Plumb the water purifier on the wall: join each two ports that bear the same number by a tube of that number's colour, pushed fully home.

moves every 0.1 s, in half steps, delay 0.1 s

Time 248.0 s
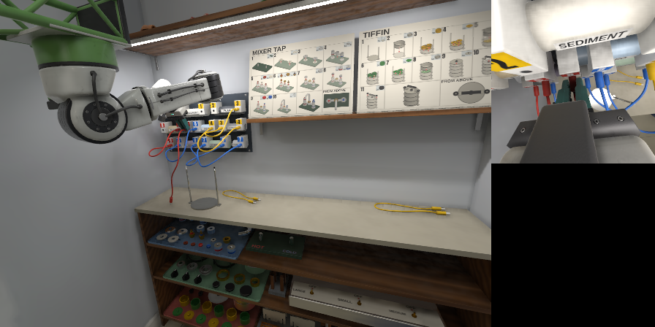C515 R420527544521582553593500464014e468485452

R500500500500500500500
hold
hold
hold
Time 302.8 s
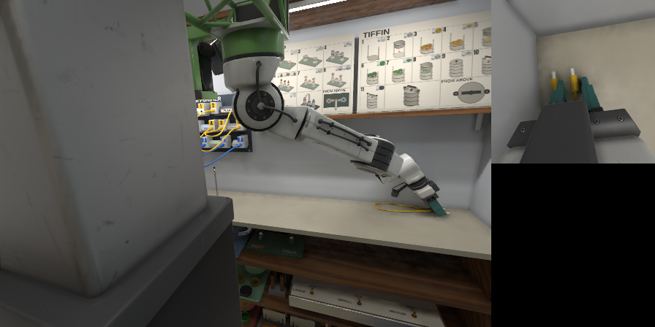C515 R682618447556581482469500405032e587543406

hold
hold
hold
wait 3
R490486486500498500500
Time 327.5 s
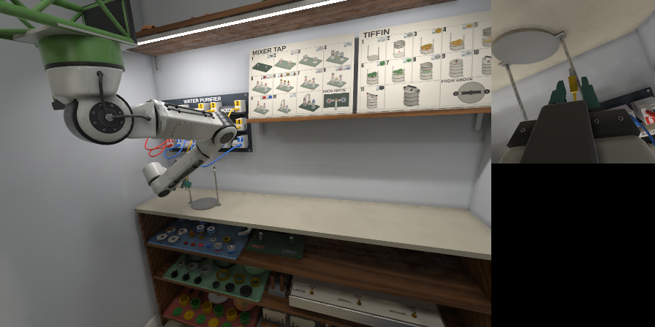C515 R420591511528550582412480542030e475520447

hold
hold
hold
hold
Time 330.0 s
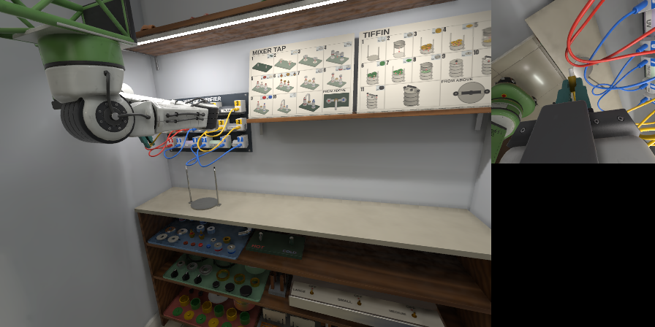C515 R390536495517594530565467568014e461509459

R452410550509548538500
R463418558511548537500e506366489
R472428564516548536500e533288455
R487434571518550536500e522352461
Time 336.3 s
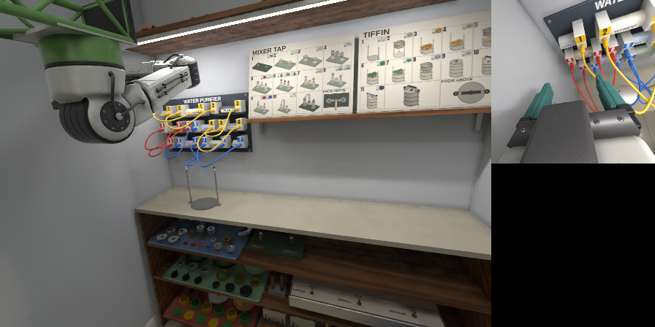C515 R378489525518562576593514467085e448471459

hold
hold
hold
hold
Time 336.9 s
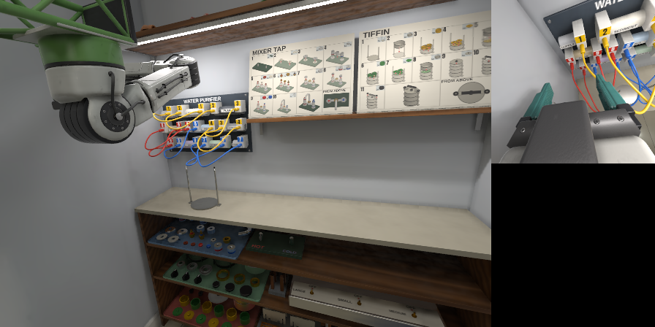C515 R378489525518562576593514467085e448471459

done
